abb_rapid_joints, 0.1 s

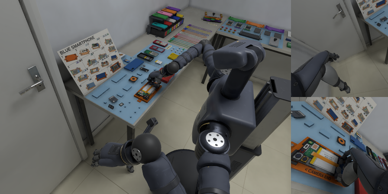R joints 96 69 -104 137 46 -80 91, 455 -261 21, 5 1 -100, 96 -28 4, 3, tips 18 33 106, 19 58 108, 7 44 65, -10 41 59, -21 41 53. L joints 85 100 -47 127 96 -87 29, 365 405 219, 0 0 -100, -100 0 0, 96, tips 15 12 123, 21 -106 124, 4 -106 125, -13 -107 122, -28 -104 102. Torso joints 542. Base. Camera 203 635 800, 23 -68 -69, -93 -37 7
T_ROB_R: MoveAbsJ [96.4,68.6,-103.9,136.6,46.1,-79.9,90.8], vmax, fine, tool0;
T_ROB_R: g_MoveTo 3.2;
T_ROB_R: Set_thumb [18.1,32.6,106.4];
T_ROB_R: Set_index [18.6,57.8,108.3];
T_ROB_R: Set_middle [6.7,43.9,65.1];
T_ROB_R: Set_ring [-9.8,41.5,58.5];
T_ROB_R: Set_little [-21.3,41.3,52.8];
T_ROB_L: MoveAbsJ [84.9,100.4,-47.4,126.8,96.2,-86.6,28.9], vmax, fine, tool0;
T_ROB_L: g_MoveTo 96.0;
T_ROB_L: Set_thumb [15.1,12.0,123.1];
T_ROB_L: Set_index [21.1,-105.7,124.2];
T_ROB_L: Set_middle [4.0,-106.2,125.3];
T_ROB_L: Set_ring [-12.5,-106.9,121.5];
T_ROB_L: Set_little [-28.1,-104.4,102.2];
Set_torso [542.3];
Set_base [0.0,0.0,0.0];

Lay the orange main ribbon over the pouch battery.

T_ROB_R: MoveAbsJ [96.9,68.6,-103.4,136.6,46.9,-80.2,90.4], vmax, fine, tool0;
T_ROB_R: g_MoveTo 6.4;
T_ROB_R: Set_thumb [17.9,31.1,106.5];
T_ROB_R: Set_index [18.6,62.1,108.4];
T_ROB_R: Set_middle [6.8,43.9,68.1];
T_ROB_R: Set_ring [-9.8,41.5,60.0];
T_ROB_R: Set_little [-21.3,41.3,54.3];
